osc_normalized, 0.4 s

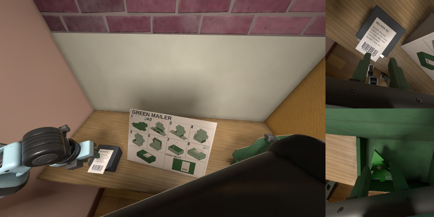R 163 -497 109, 16 1 -99, 6 -100 0, 37. L 393 193 188, 28 -7 -96, 0 -100 7, 36. Base. Camera 115 -25 633, 71 -23 -67, -30 -95 0

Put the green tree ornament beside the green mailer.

[0.026, 0.000, -0.367, 0.002, 0.065, -0.001, 0.36, 0.000, 0.000, 0.000, 0.000, 0.000, 0.000, 0.35, 0.000, 0.000, 0.000]
